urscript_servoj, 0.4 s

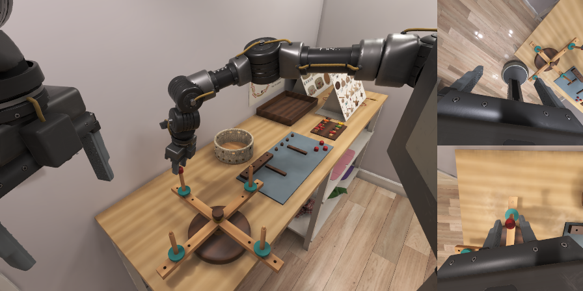R joints 87 14 -105 57 -67 -6 -35, 698 -203 1023, 25 -5 -97, -19 -98 0, 36. L joints 134 15 -131 74 -78 48 139, 587 236 1352, 0 0 -100, 0 -100 0, 110. Torso joints 895. Camera 367 357 1552, 25 -78 -58, -96 -28 -5
servoj([1.5258, 0.2445, -1.8354, 0.9904, -1.1673, -0.1043, -0.6089]) # right
rq_move(172) # right
servoj([2.3371, 0.2539, -2.2848, 1.2958, -1.3544, 0.8311, 2.4301]) # left
rq_move(0) # left
set_torso([0.895])

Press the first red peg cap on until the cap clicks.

servoj([1.5143, 0.2424, -1.8377, 0.9867, -1.1562, -0.1100, -0.6098]) # right
